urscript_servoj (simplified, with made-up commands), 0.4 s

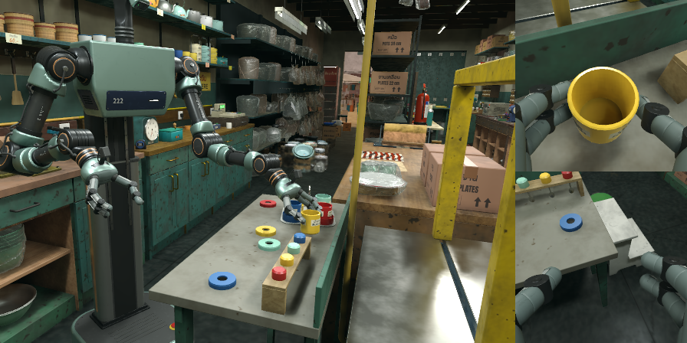R joints -13 23 127 18 -56 97, 522 -271 165, 81 12 -58, 14 -99 0, 74, tips 0 -46 146, 12 45 146, -12 45 147. L joints 24 -1 67 3 -35 85, 742 217 74, 83 -5 -56, -6 -100 0, 53, tips 0 37 145, 12 -33 146, -12 -33 146. Torso joints 778. Base. Camera 1362 -679 461, -67 71 -23, 72 69 3
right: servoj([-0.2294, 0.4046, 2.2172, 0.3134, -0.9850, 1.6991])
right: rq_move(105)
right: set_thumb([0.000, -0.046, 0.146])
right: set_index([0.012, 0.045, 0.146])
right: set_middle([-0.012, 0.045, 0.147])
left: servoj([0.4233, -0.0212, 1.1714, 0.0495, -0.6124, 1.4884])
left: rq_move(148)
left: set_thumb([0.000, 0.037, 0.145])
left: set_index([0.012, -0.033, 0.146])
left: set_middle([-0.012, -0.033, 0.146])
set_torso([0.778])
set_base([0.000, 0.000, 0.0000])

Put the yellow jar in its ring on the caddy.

right: rq_move(104)
right: set_thumb([0.000, -0.047, 0.146])
left: servoj([0.2276, 0.0488, 1.6302, 0.1063, -0.8744, 1.5050])
left: rq_move(179)
left: set_thumb([0.000, 0.026, 0.144])
left: set_index([0.012, -0.024, 0.145])
left: set_middle([-0.012, -0.025, 0.145])
set_base([0.000, 0.000, -0.0001])
